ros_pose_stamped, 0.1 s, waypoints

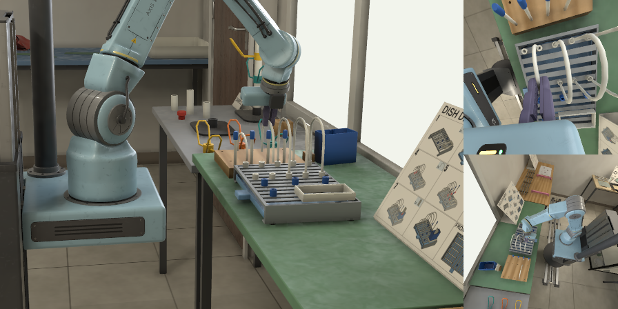R 478 166 149, 0 35 -94, 100 -2 -1, 5. Base. Camera -33 -1624 538, 22 94 -25, 97 -22 2
pose: {position: {x: 0.4778, y: 0.1664, z: 0.1490}, orientation: {x: -0.703, y: -0.689, z: -0.123, w: 0.125}}
gripper: {position: 0.0047}
base: {forward: 0.0000, left: 0.0000, turn_left: 0.000}

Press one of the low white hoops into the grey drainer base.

pose: {position: {x: 0.4772, y: 0.1642, z: 0.1318}, orientation: {x: -0.705, y: -0.687, z: -0.125, w: 0.125}}
gripper: {position: 0.0000}
base: {forward: 0.0000, left: -0.0004, turn_left: 0.000}
